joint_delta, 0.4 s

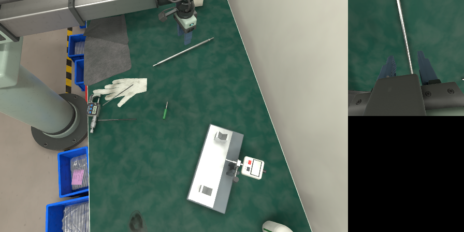R joints -88 94 223 237 0 -94 -21, 77 957 100, 0 0 -100, 94 33 0, 46. Camera 685 824 781, -35 4 -93, 17 99 -2

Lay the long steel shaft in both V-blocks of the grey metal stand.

R502471501501505527504485
